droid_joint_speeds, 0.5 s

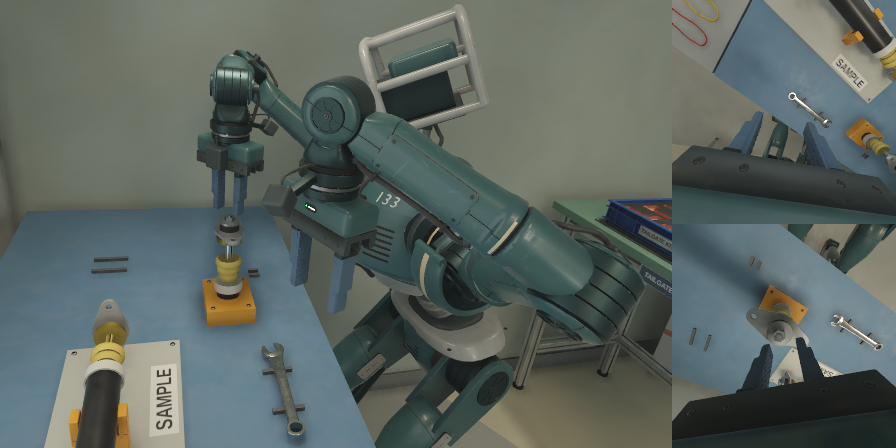R joints 130 28 -98 104 -54 93 38, 367 -75 227, 1 0 -100, -58 81 -1, 34. L joints 142 61 -104 102 -58 114 -117, 360 308 282, 1 -1 -100, 30 -95 1, 57. Torso joints 250. Base. Camera 589 779 603, -42 -81 -41, -90 42 10

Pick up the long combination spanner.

[-0.04, -0.19, 0.01, -0.21, -0.01, 0.01, -0.02, 0.69, 0.00, 0.00, 0.00, 0.00, 0.00, 0.00, 0.00, 0.48, 0.000, 0.000, 0.000, 0.000]
